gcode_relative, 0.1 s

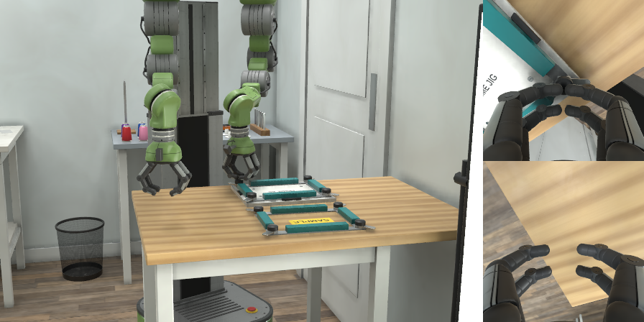R 502 -421 76, 0 0 -100, 69 73 0, 37, tips 18 -26 130, 18 26 131, -18 26 131, -18 -26 130. L 331 -49 31, -2 7 -100, -92 -39 -1, 2, tips 19 9 127, 18 -9 127, -18 -10 131, -18 10 130. Base. Camera 1958 -1179 509, -80 56 -20, 57 82 0

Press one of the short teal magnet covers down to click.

T1 G91 G1 X-0.3 Y0.1 Z0.2 A0.0 B0.0 C0.0 S36.9
T2 G91 G1 X-0.5 Y-0.2 Z-0.2 A0.0 B0.0 C0.0 S4.4
T2 M100 (index) 0.0 1.0 0.0
T2 M100 (middle) 0.0 1.9 -1.0
T2 M100 (ring) 0.0 -2.4 -1.0
M100 (base) -0.3 0.2 0.0
